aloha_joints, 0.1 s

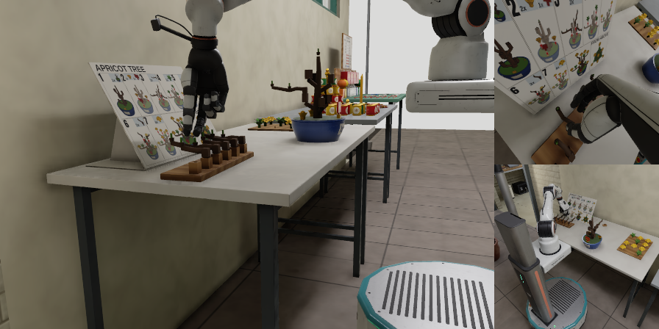R joints -39 61 52 -39 79 97, 677 459 844, -2 42 -91, 32 -86 -40, 37, tips 21 37 176, 34 95 178, 9 96 178, -14 57 94, -31 55 85. Torso joints 529. Base. Camera 128 1374 945, 39 -90 -19, -92 -39 -2
[-0.688, 1.066, 0.900, -0.672, 1.381, 1.685, 0.27, 0.021, 0.037, 0.176, 0.034, 0.095, 0.178, 0.009, 0.096, 0.178, -0.014, 0.057, 0.094, -0.031, 0.055, 0.085, 0.529, 0.000, 0.000, 0.000]

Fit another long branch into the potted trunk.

[-0.691, 1.073, 0.899, -0.674, 1.373, 1.695, 0.26, 0.021, 0.039, 0.176, 0.034, 0.094, 0.178, 0.009, 0.094, 0.178, -0.014, 0.057, 0.094, -0.030, 0.055, 0.085, 0.529, 0.000, 0.000, 0.000]
